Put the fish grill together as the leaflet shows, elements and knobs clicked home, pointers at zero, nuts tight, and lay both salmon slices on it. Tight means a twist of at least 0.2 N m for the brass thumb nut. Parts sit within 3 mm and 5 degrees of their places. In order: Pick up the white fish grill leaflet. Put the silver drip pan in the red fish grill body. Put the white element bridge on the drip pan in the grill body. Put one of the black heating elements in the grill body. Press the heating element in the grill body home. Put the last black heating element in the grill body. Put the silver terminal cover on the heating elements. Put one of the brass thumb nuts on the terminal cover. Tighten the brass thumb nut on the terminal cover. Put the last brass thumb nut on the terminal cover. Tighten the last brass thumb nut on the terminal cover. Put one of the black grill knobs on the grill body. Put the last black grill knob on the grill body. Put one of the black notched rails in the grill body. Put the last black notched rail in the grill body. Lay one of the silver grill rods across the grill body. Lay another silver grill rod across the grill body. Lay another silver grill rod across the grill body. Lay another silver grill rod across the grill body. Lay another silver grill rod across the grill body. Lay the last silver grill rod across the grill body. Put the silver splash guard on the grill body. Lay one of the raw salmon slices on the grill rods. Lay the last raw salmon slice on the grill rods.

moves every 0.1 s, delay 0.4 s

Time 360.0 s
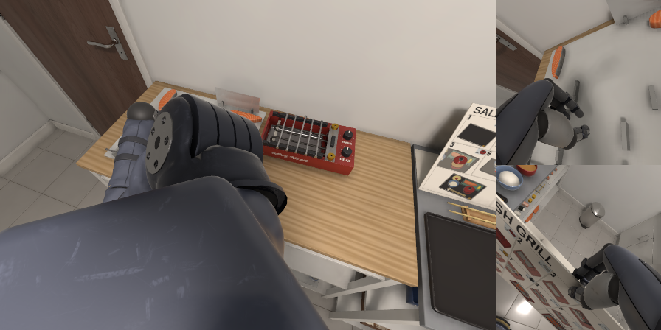C556 R619581169481598509589521460000t515539625i522554625m505550626r488546621l473550609e554507116 L430656383500600500514500401005t515468625i515439626m507456574r490460566l479461560e436615280 E573556

L453502487501517500500e495495518
L464502489501513500500
L475502492500509501500
L487501496499505501500
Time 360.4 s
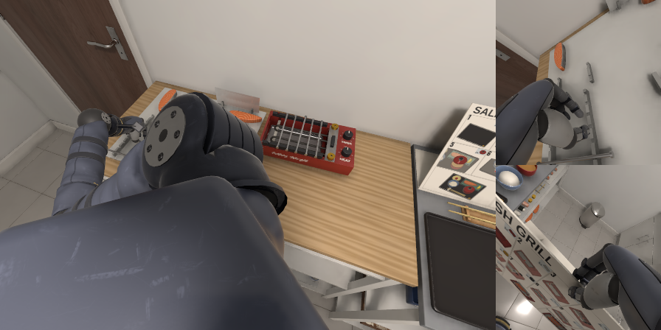C556 R619581169481598509589521460000t515539625i522554625m505550626r488546621l473550609e554507116 L407657377500600499487499401005t515468625i515439626m507456574r490460566l479461560e426603279 E573556

hold
L500500500500500500500
hold
Rt499517493m500495497 L500502500
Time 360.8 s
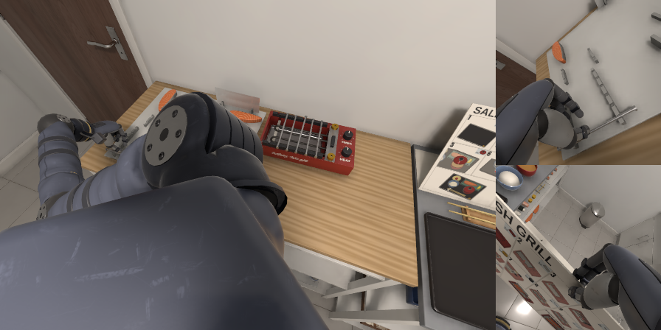C556 R619581169481598509589521460000t515539625i522554625m505550626r488546621l473550609e554507116 L390658372501600501467501405005t515468625i515439626m507456574r490460566l479461560e423600286 E573556

L499510500
L499518500
L500520501
L501520501
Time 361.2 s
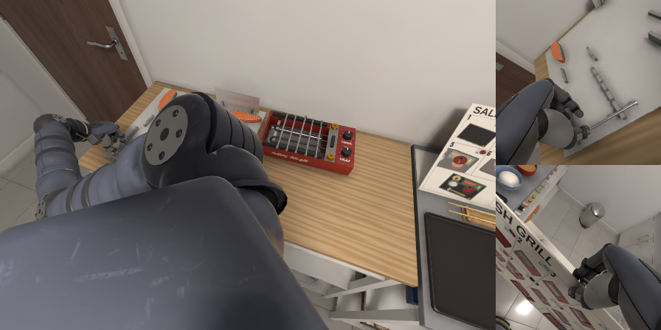C556 R619582169481598509589521460000t515539625i522554625m505550626r488546621l473550609e553507116 L389658372500600500466500406005t515468625i515439626m507456574r490460566l479461560e423600287 E573556

L500517500
L500512500t500494500i501505500
L500507500i501506500
Lt500494500i501506500
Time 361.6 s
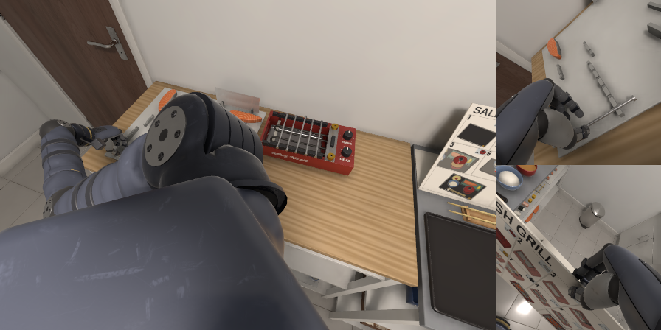C556 R619582169481598509589521460000t515539624i522554625m504550626r488546621l473550609e554507116 L389664372501600500466500406005t515468625i515439626m507456574r490460566l479461560e424602289 E573556

L499501500t500494500i501506500
Lt500498499
Lt501494497i501506497m500500499r500499499l500500499
Lt501492496i501508496m500500497r500500497l501500497
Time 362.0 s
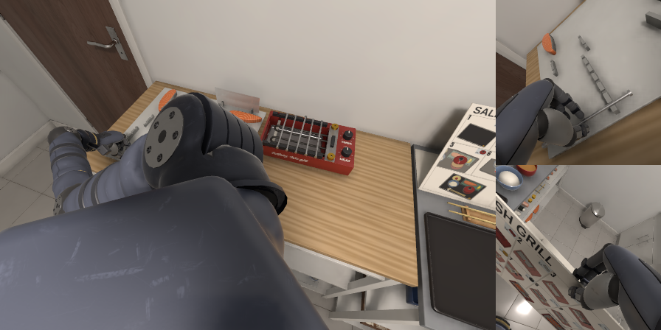C556 R619581169481598509589521460000t515539624i522554625m504550626r488546621l473550609e554507116 L389670372501600500466500406000t515464625i516442626m507456574r490460566l479461560e426603291 E573556

L500500500t501491497
Lt500490498i501508498m500500497r500500497l501500497
Lt500493499i501506499
Lt500498499i500502499m500500501r500500501l500500501
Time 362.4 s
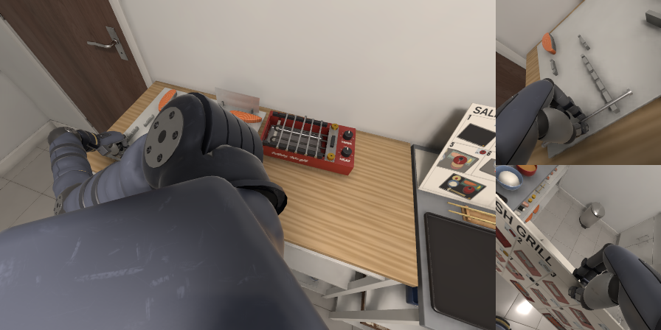C556 R619582169481598509589521460000t515539624i522554625m504550626r488546621l473550609e553507116 L389670372500600500466500406000t515462625i517446626m507456573r490460565l479461559e426603291 E573556

Lt500502499i500500499
Lt500503499i500498499
Lt500504500i500497500
Li500496500
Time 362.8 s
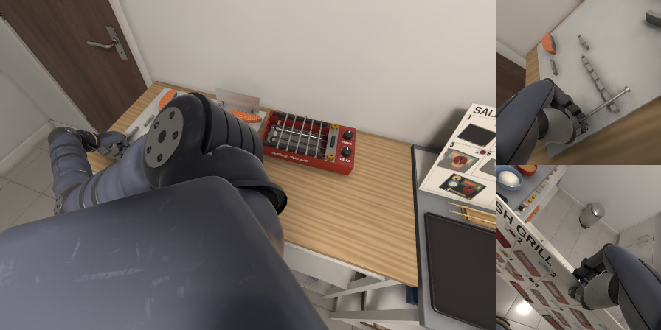C556 R619582169481598509589521460000t515539624i522554625m504550626r488546621l473550609e554507116 L389670372500600500466500406000t515460625i516445626m507456570r491460562l479461556e426603291 E573556

hold
Lt500502500m500500501r500500501l500500501
Li499498500m500500502r500500502l500500502
hold
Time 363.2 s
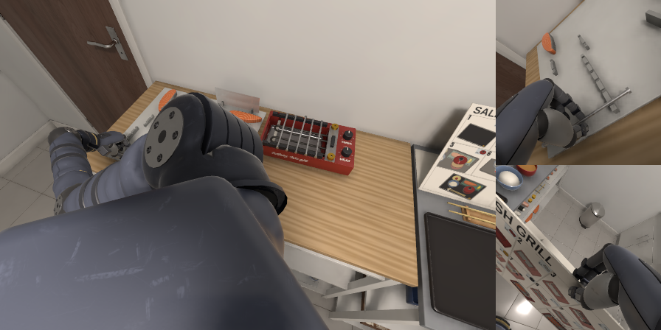C556 R619581169481598508589521460000t515539624i522554625m504550626r488546621l473550609e554507116 L389670372500600500466500406000t515464624i516443625m507456572r491460563l479461557e426603291 E573556

hold
hold
L500499500
L500498500t500496500i500503500m499500501
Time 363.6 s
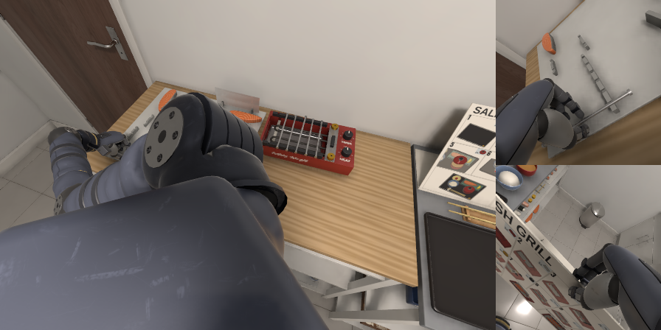C556 R619582169481598509589521460000t515539624i522554625m504550626r488546621l473550609e553507116 L389670372500600500466500406004t515467624i516440625m507456573r491460565l479461559e426603291 E573556

Lt500495500i500504500
Li500504500
Lt500496500i500504500
Lt500496500i500504500
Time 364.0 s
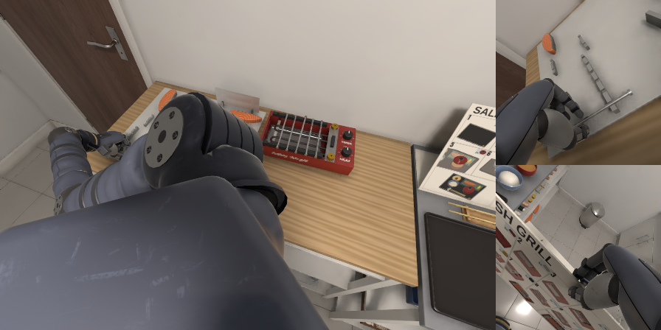C556 R619582169481598509589521460000t515539624i522554625m504550626r488546621l473550609e554507116 L389670372500600500466500406004t515467624i515439625m507456574r491460565l479461559e426603291 E573556

Lt500501500
Lt501496498i501504498m500500499
Lt501493497i501507497m501500497r499500498l500500498
Li501505498r500500497l501500497
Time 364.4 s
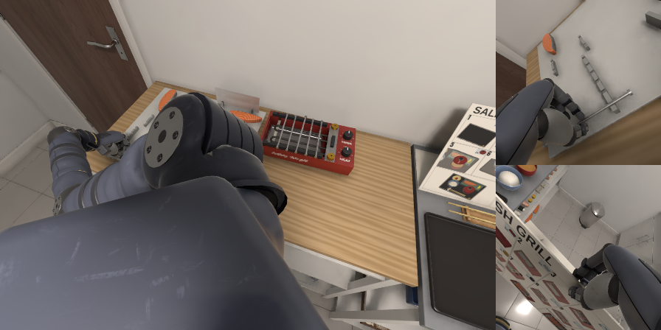C556 R619582169481598509589521460000t515539624i522554625m504550626r488546621l473550609e553507116 L389670372500600500466500406000t515462624i516443626m506456574r491460565l479461559e425603291 E573556

Li501506498m500500497r500500497
Lm500500497r500500497l501499497
Lm500500497r500500497
Lm500500497r500500497l500500498
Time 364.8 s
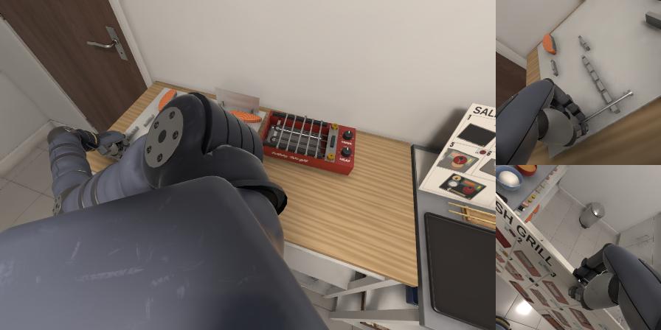C556 R619582169481598509589521460000t515539624i522554625m504550626r488546621l473550609e553507116 L389670372500600500466500406000t515462624i516445625m506456573r490460565l479461559e425603291 E573556

Lm500500497r500499498l500500498
L500496500
L500491500m500500497r499499499l500499499
L500484500
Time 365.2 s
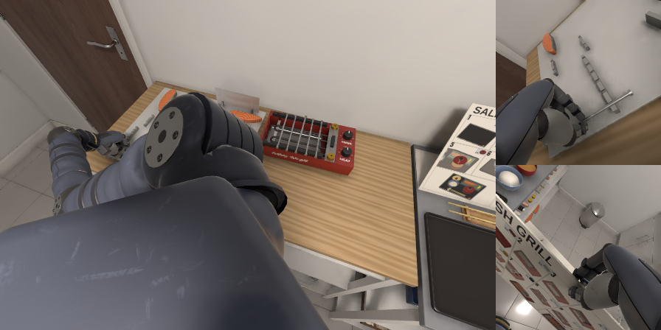C556 R619582169481598509589521460000t515539624i522554625m504550626r488546621l473550609e553507116 L389670372500600500466500406000t515461624i516445625m506456569r490460561l479460555e425603291 E573556

L502479501500499500500r500499499l500499499
L513476503500495500500
L528477504500491500500e506508476
L542484506500487500500e516519477
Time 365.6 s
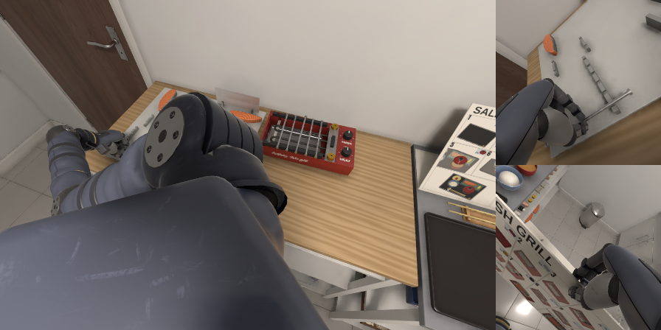C556 R619581169481598508589521460000t515539624i522554625m504550626r488546621l473550609e554507116 L389668372500600500466500406000t515461624i516445625m506456566r490459559l479460553e425603290 E573556

L550492509500483500500e519522480
Ri498489495m500496498 L553495510500482500500e520520485
L554496510500482499500e522521491
L554496510500482499500e523521497
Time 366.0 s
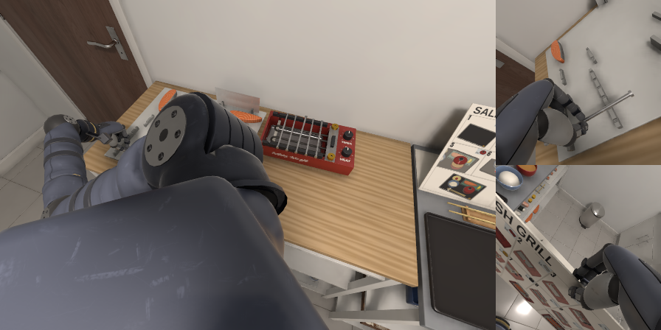C556 R619581169481598508589521460000t515539624i522554625m504550626r488546621l473550609e554507116 L398657373500600500476500403000t515461624i516445625m506456565r490458558l479459552e427605280 E573556

L553496510500482500500e522521503
Ri500490496 L553496510500482500500
L554496510500482499500
L553496510500482500500
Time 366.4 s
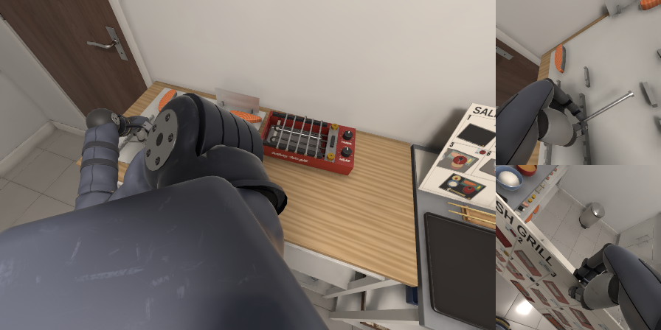C556 R619582169481598508589521460000t515539624i520553625m504550626r488546621l473550609e553507116 L418655377500600500499500400000t515461624i516445625m506456565r490458558l479459552e434612276 E573556

L552496510499482500500
L553496510499483500500
L553496510500483500500
L552496509500482500500
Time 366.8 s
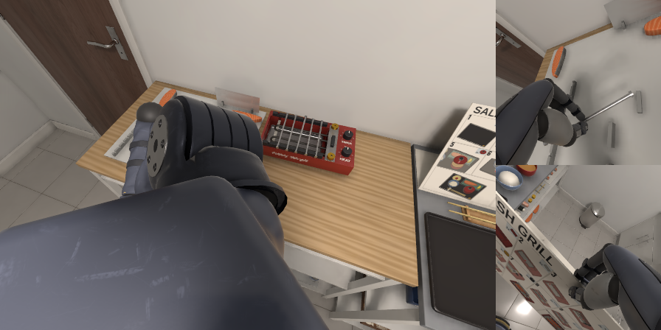C556 R619581169481598509589521460000t515539624i520554625m504550626r488546621l473550609e553507116 L442653381500600500526500404000t515461624i516445625m506456565r490458558l479459552e446623279 E573556

L553495509500482500500
L553496510499482501500
L553496510499482501500
L553496510500483500500
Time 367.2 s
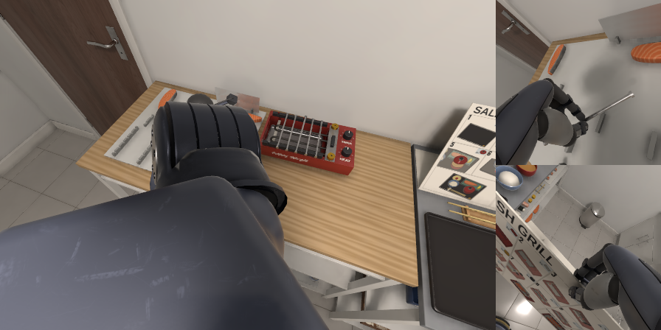C556 R619581169481598508589521460000t515539624i520554625m504550626r488546621l473550609e553507116 L466652385501600500551500414000t515461624i516445625m506456565r490458558l479459552e465632289 E573556

L552496510500483500500
L552496509499482500500
L553496509500482500500
L552498509500483500500
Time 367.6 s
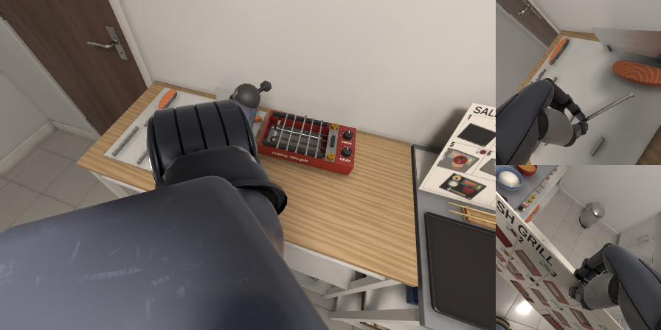C556 R619581169481598509589521460000t515539624i520554625m504550626r488546621l473550609e553507116 L489650389500600500573500432000t515461624i516445625m506456565r490458558l479459552e487634301 E573556

L547502508500485500500
L531510506500490500500
L514516502500495499500
L504512500
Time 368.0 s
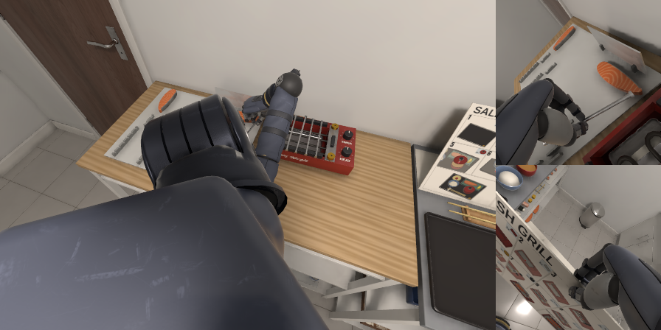C556 R619581169481598509589521460000t515539624i520554625m504550626r488546621l473550609e553507116 L513648394500600500589500454000t515461624i516445625m506456565r490458558l479459552e509630312 E573556

hold
L499500500500500500500
L500500500
hold
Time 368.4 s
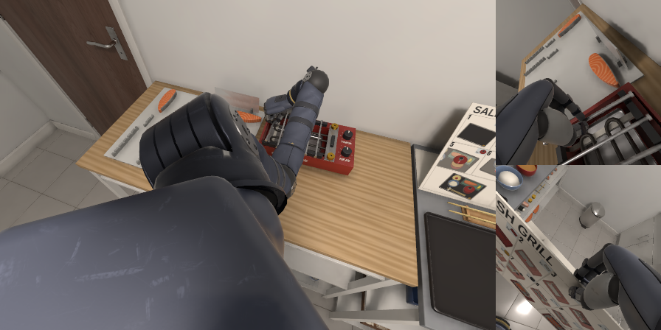C556 R619581169481598509589521460000t515539624i520554625m504550626r488546621l473550609e553507116 L528652396500600500595500470000t515461624i516445625m506456565r490458558l479459552e521624316 E573556

hold
hold
L499502500499498500500
L499504500499496500500
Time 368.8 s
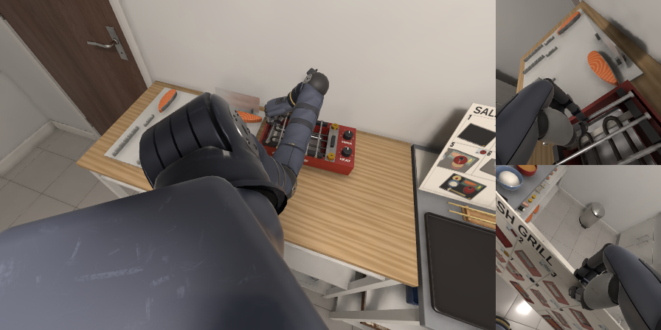C556 R619581169481598509589521460000t515539624i520554625m504550626r488546621l473550609e553507116 L528653396500600500595500470000t515461624i516445625m506456565r490458558l479459552e522624316 E573556

L499506500499497501500
L500507500499498501500
L500507501
L499505501
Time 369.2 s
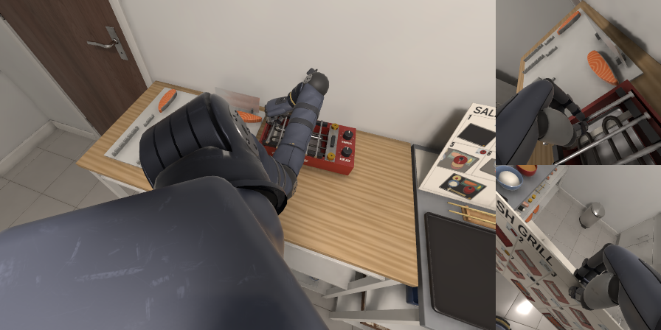C556 R619581169481598509589521460000t515539624i520554625m504550626r488546621l473550609e553507116 L528653396500600500596500471000t515461624i516445625m506456565r490458558l479459552e522624316 E573556

L499503500
hold
hold
hold
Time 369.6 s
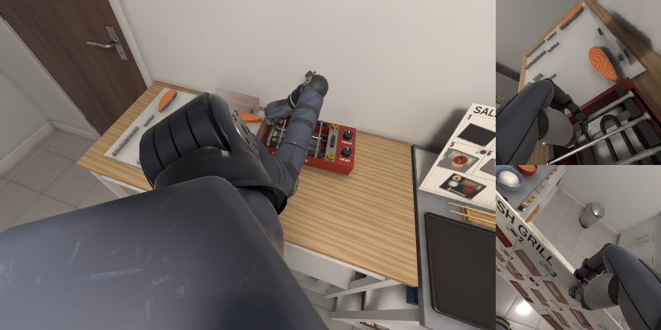C556 R619581169481598509589521460000t515539624i520554625m504550626r488546621l473550609e553507116 L528656396499600498597501475000t515461624i516445625m506456565r490458558l479459552e522623317 E573556

L500499500t500497499i500503499
Rt498517494 Lt500501500i500501500
Lt500502500i500498500
Lt500503500i500497500
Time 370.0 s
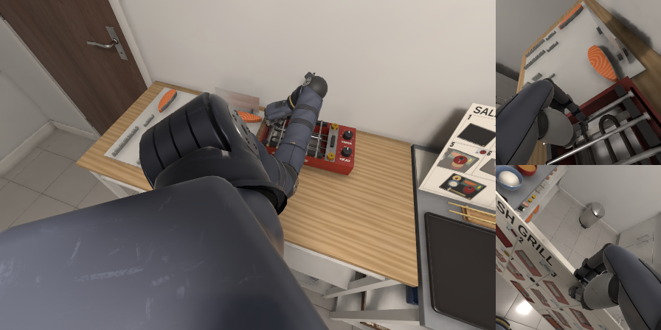C556 R619581169481598509589521460000t515539624i520554625m504550626r488546621l473550609e553507116 L528657396499600498597501475000t515461624i516445625m506456565r490458558l479459552e522623317 E573556

Li499496500
Lt500502500m500500502r500500501l500500501
L500499500t500502500i499497500m500499504r500500503l500500503
L499495500i500498500m500500504r500500504l500501503
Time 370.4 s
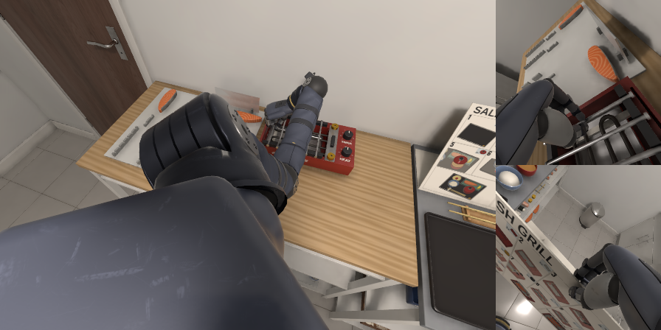C556 R619581169481598509589521460000t515539625i520554625m504550626r488546621l473550609e553507116 L528657396499600498597501474000t515463624i516445625m506456565r490458558l479459552e522623317 E573556

L499491500t500503500i499497500m500500504r500500504l500501503
L498487502500502500500i500498500r499500503
L496485505500505499500m500500502l500500502
L493488509501509499500m500500502r500500502
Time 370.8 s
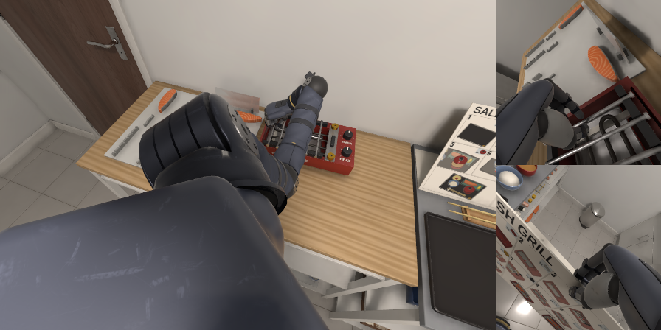C556 R619581169481598509589521460000t515539625i520554625m504550626r488546621l473550609e553507116 L528657396499600498597501474002t515465624i516441625m507456567r490459559l478459553e522623317 E573556

L490491512501512500500m500500502l500500502e492502501
L488494514501515500500m500500502e494503498
L486495516501517499500r500501501e490504499
L486495516501518499500m500500502
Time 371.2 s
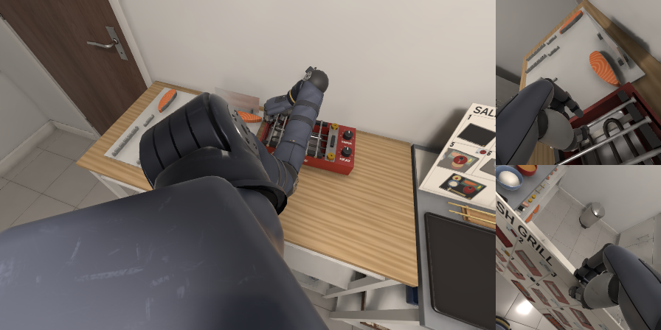C556 R619581169481598509589521460000t515539625i520554625m504550626r488546621l473550609e553507116 L527651397499600498596500471006t515468624i516438625m507456571r490459563l478460557e522623318 E573556

L486494517502518500500r500501501l501501501
L485495517502517500500
L485495516501517500500
L486495516501518500500
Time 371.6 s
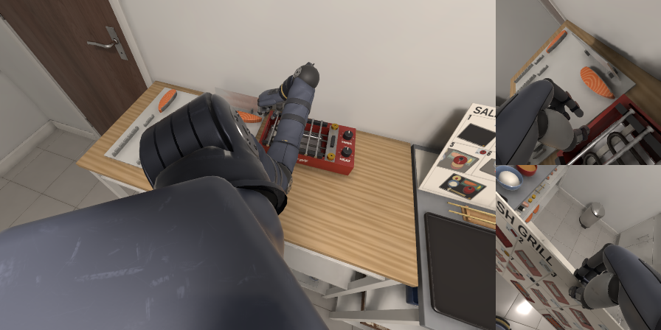C556 R619581169481598509589521460000t515539625i520554625m504550626r488546621l473550609e553507116 L522648403500600500587500451006t515468624i516438625m507456573r490459565l478460559e518624318 E573556

L486495517502518499500
L486495517502517499500
L486495516502517500500
L486494516502518500500
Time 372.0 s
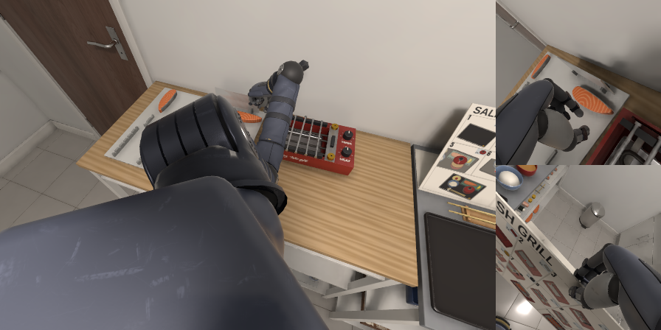C556 R619582169481598509589521460000t515539625i520554625m504550626r488546621l473550609e554507116 L515646411500600502568501427006t515468624i516438625m507456574r490460566l479461560e507626320 E573556

L486494516502518500500
L486495517502517500500
L486496517502517500500
L485495516502518500500
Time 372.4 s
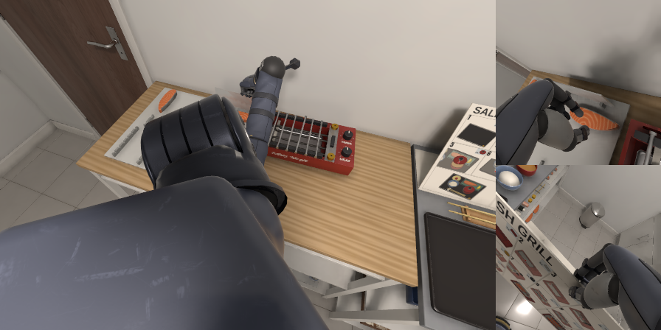C556 R619582169481598509589521460000t515539625i520554625m504550626r488546621l473550609e553507116 L510644418501600504549503413006t515468624i516438625m507456574r490460566l479461560e501626323 E573556

L485494516502518501500
L486494517502517501500
L486495517502517500500
L486495516502517500500
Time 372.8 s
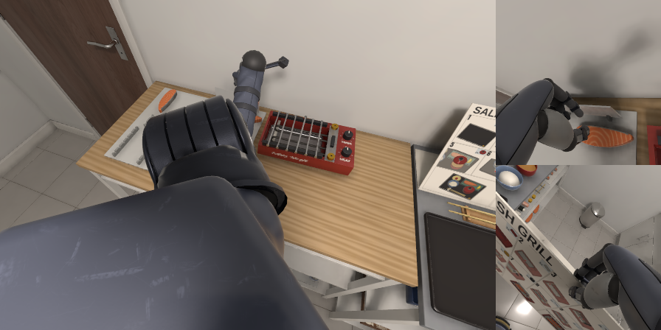C556 R619582169481598509589521460000t515539625i520554625m504550626r488546621l473550609e553507116 L504642426502600506523505403006t515468624i516438625m507456574r490460566l479461560e491625327 E573556

L486495516502518501500
L486497516502517501500
L487501515502515501500
L491510510501510500500
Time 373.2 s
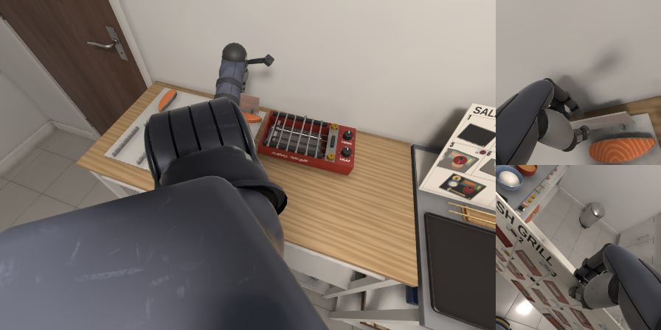C556 R619582169481598509589521460000t515539625i520554625m504550626r488546621l473550609e553507116 L497639434503600508493508401006t515468624i516438625m507456574r490460566l479461560e479620333 E573556

L496516504501505500500
L499512501
hold
L499500500500500500500
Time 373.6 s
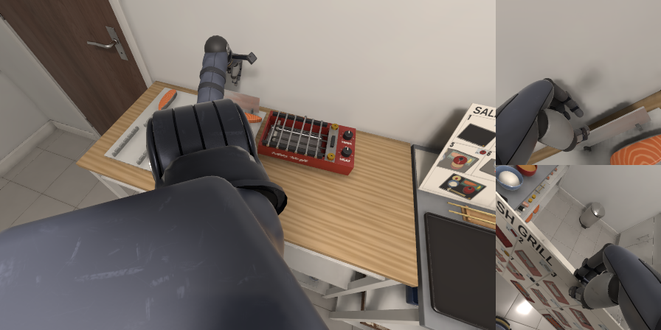C556 R619582169481598509589521460000t515539625i520554625m504550626r488546621l473550609e554507116 L492638440503599510471510405006t515468624i516438625m507456574r490460566l479461560e474615338 E573556

L499500500
L499502500
L500510499
L500517498
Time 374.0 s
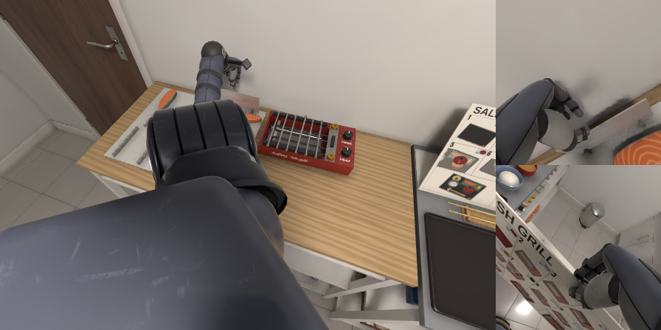C556 R619582169481598509589521460000t515539625i520554625m504550626r488546621l473550609e553507116 L491643441503599510466511406006t515468624i516438625m507456574r490460566l479461560e473615338 E573556

L500520497499501500500
L500519498
L500516499500500500500
L500512500t500498500i500503500
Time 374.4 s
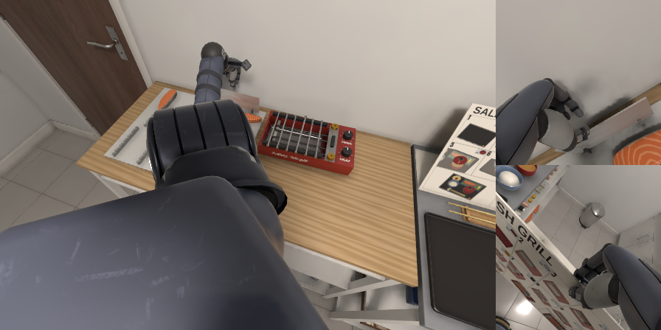C556 R619582169481598509589521460000t515539625i520554625m504550626r488546621l473550609e554507116 L491644441503599510466511406006t515468624i516438625m507456574r490460566l479461560e473615337 E573556

L500508500t500497500i500504500
Li500504500
Lt500497500i500505500
Li500505500
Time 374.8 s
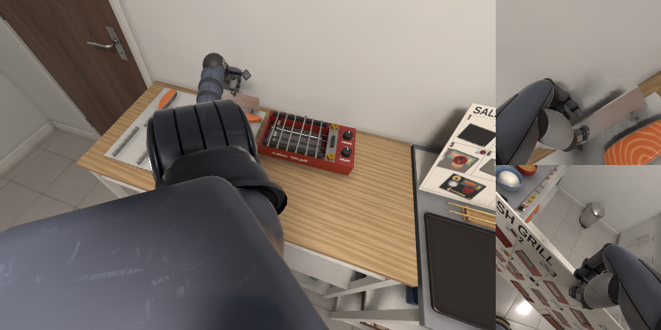C556 R619582169481598509589521460000t515539625i520554625m504550626r488546621l473550609e554507116 L491653440503600509465510407006t515468624i516438625m507456574r490460566l479461560e474617336 E573556

Lt500497501i500505500
Lt500497501i501505500
Lt500496500
Lt500494500i500502500
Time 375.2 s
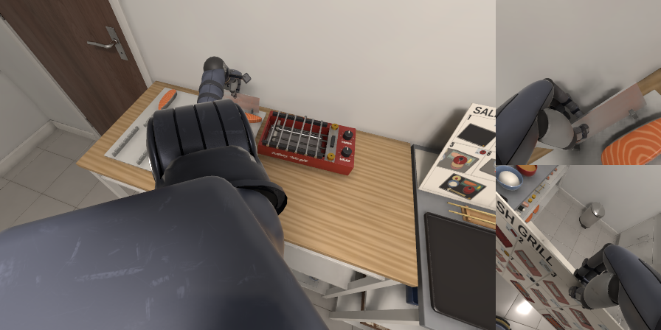C556 R619582169481598509589521460000t515539625i520554625m504550626r488546621l473550609e553507116 L491655440503599509466510407001t515465624i516442626m507456574r490460566l479461560e474617335 E573556

Lt501496498i501505498
Lt501492497i501509497m500500497r500500498l500500498
Lt501489496i502512496r500500497l501500497
Li502510496m500500497r500500497
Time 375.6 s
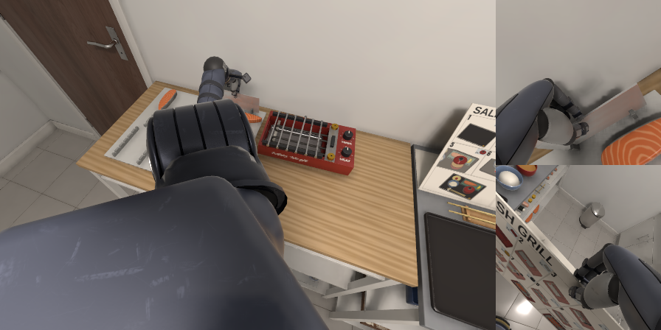C556 R619582169481598509589521460000t515539625i520554625m504550626r488546621l473550609e553507116 L491654440503599509466510407000t515463625i517447626m507456574r490460566l479461560e474617335 E573556

Lm500500497r500500497l501499497
Lm500500497r500500497
Li501509497m500500497r500500497l500500498
Lm500500497r500500497l500500498
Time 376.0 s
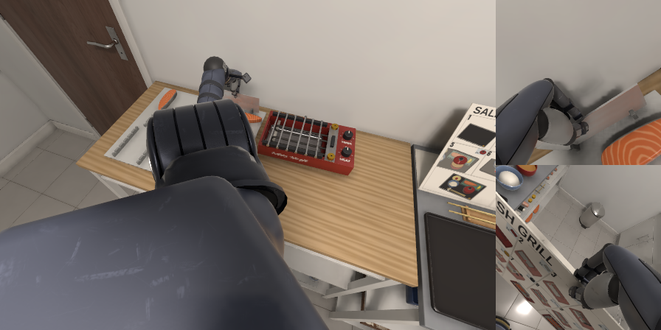C556 R619582169481598508589521460000t515539625i520554625m504550626r488546621l473550609e553507116 L491655440503599509466510407000t515462625i517449625m507456572r490460564l479461558e474617335 E573556

L500496499
L500491499m500500497r500499497l500499498
L500484500
L499477499m500500497l500499498
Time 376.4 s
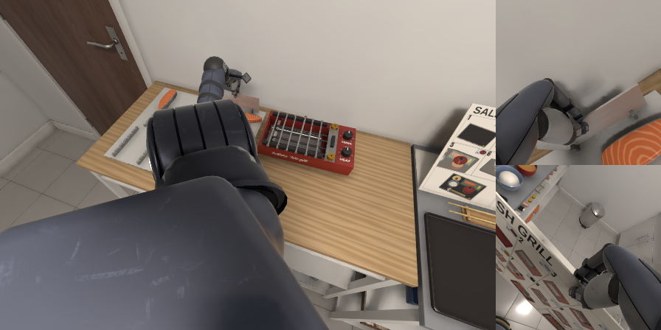C556 R619582169481598508589521460000t515539625i520554625m504550626r488546621l473550609e553507116 L491654440503599510466510407000t515462625i517449625m507456569r490460561l479460555e474617335 E573556

L502469497m500499498r499499499
L508462493
L519467483
L530477472500499500500t503489496r500498499l500499500
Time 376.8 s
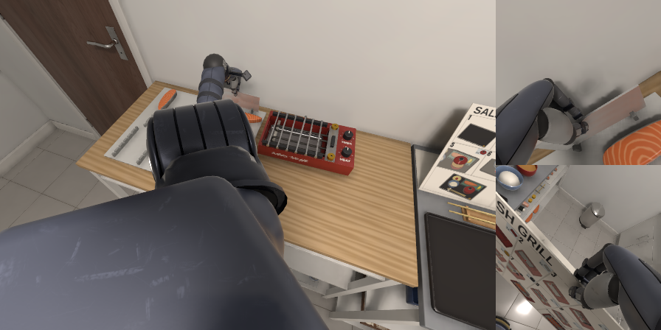C556 R619581169481598508589521460000t515539625i520554625m504550626r488546621l473550609e553507116 L491651440503600509466510407000t515461625i517448626m507456565r491459558l479460552e474617335 E573556

L538485468
L542490469
L544493472499499500500
L546494475
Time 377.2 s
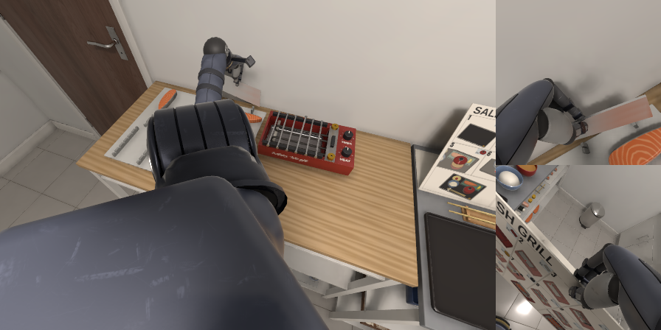C556 R619581169481598508589521460000t515539625i520554625m504550626r488546621l473550609e554507116 L495637436503599510466510407000t514461625i517449626m507455563r490459557l478459551e473617335 E573556

L548494479
L549493483500499499500
L550492486
L551493489499499500500
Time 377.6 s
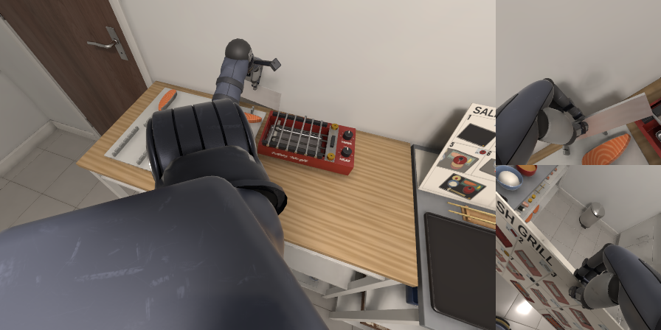C556 R619582169481598508589521460000t515539625i520554625m504550626r488546621l473550609e553507116 L513632423503599510467510406000t515461624i517449626m507455563r490457556l478458551e479623329 E573556

L550496492
L546500495
Rt499517493i500490496r500499499 L530509497
L513515499
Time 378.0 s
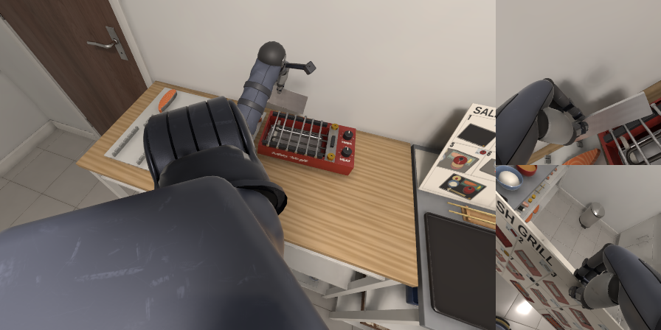C556 R619582169481598508589521460000t515539625i520554625m504550626r488546621l473550609e553507116 L535629415503599510469511406000t515461624i517449626m507455563r490457556l478458551e490624328 E573556

L503511500501499499500
hold
hold
hold
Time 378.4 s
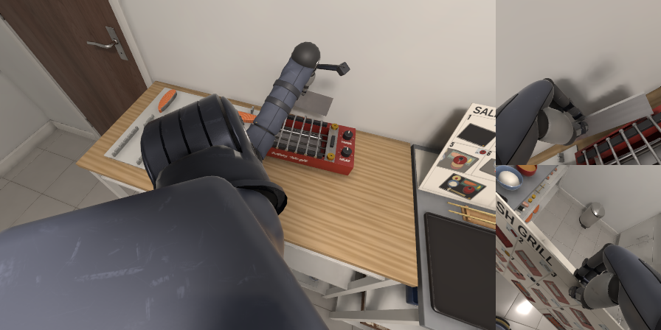C556 R619582169481598508589521460000t515539625i520554625m504550626r488546621l473550609e553507116 L553630412503600509469509405000t515461624i517449626m507455563r490457556l478458551e501622330 E573556

L500500500500498501500
L500501500501496502500
L501501500501496503500
L501501500501495503500
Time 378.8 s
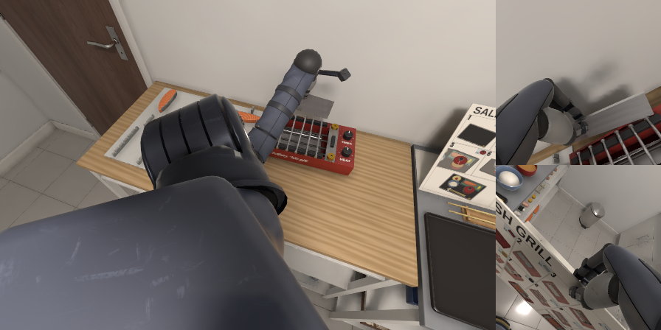C556 R619581169481598509589521460000t515539624i521554625m504551626r487547621l473550609e554507116 L555633412503599510470510405000t515461624i517449626m507455563r490457556l478458551e501623328 E573556

L500500501501495503500
L501501500502495503500
L500501500502495503500
L500501500501496503500
